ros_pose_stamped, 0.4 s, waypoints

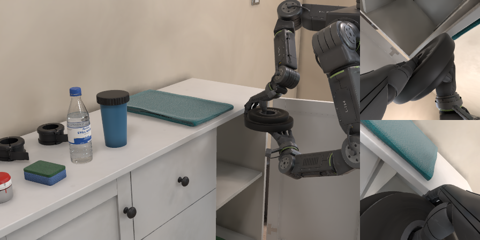R 401 35 835, 8 -1 -100, 99 -8 8, 58, tips 9 11 106, 19 82 106, 3 82 106, -10 82 102, -24 79 90. L 289 67 865, 25 -36 90, -56 70 44, 25, tips 46 -87 63, 22 -121 81, 3 -129 86, -15 -121 82, -34 -103 72. Camera -358 1491 1384, 58 -75 -32, -80 -60 -2
right_pose: {position: {x: 0.4005, y: 0.0351, z: 0.8355}, orientation: {x: 0.734, y: 0.678, z: 0.027, w: 0.030}}
right_gripper: {position: 0.0583}
right_thumb: {thumb_x: 0.0093, thumb_y: 0.0110, thumb_z: 0.1061}
right_index: {index_x: 0.0189, index_y: 0.0822, index_z: 0.1061}
right_middle: {middle_x: 0.0034, middle_y: 0.0818, middle_z: 0.1056}
right_ring: {ring_x: -0.0100, ring_y: 0.0818, ring_z: 0.1024}
right_little: {little_x: -0.0236, little_y: 0.0791, little_z: 0.0902}
left_pose: {position: {x: 0.2892, y: 0.0666, z: 0.8653}, orientation: {x: 0.218, y: 0.060, z: 0.321, w: 0.920}}
left_gripper: {position: 0.0249}
left_thumb: {thumb_x: 0.0459, thumb_y: -0.0873, thumb_z: 0.0628}
left_index: {index_x: 0.0221, index_y: -0.1208, index_z: 0.0814}
left_middle: {middle_x: 0.0033, middle_y: -0.1288, middle_z: 0.0856}
left_ring: {ring_x: -0.0151, ring_y: -0.1213, ring_z: 0.0824}
left_little: {little_x: -0.0337, little_y: -0.1032, little_z: 0.0718}

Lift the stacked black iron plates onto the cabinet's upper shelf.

right_pose: {position: {x: 0.3991, y: 0.0339, z: 0.7848}, orientation: {x: 0.734, y: 0.677, z: 0.030, w: 0.030}}
right_gripper: {position: 0.0435}
right_thumb: {thumb_x: 0.0119, thumb_y: 0.0436, thumb_z: 0.0983}
right_index: {index_x: 0.0175, index_y: 0.0630, index_z: 0.1079}
right_middle: {middle_x: 0.0029, middle_y: 0.0712, middle_z: 0.1046}
right_ring: {ring_x: -0.0095, ring_y: 0.0777, ring_z: 0.1029}
right_little: {little_x: -0.0236, little_y: 0.0791, little_z: 0.0904}
left_pose: {position: {x: 0.2893, y: 0.0660, z: 0.8220}, orientation: {x: 0.198, y: 0.044, z: 0.329, w: 0.922}}
left_gripper: {position: 0.0221}
left_thumb: {thumb_x: 0.0447, thumb_y: -0.0843, thumb_z: 0.0664}
left_index: {index_x: 0.0227, index_y: -0.1209, index_z: 0.0812}
left_middle: {middle_x: 0.0073, middle_y: -0.1167, middle_z: 0.0967}
left_ring: {ring_x: -0.0121, ring_y: -0.1137, ring_z: 0.0903}
left_little: {little_x: -0.0334, little_y: -0.1031, little_z: 0.0721}
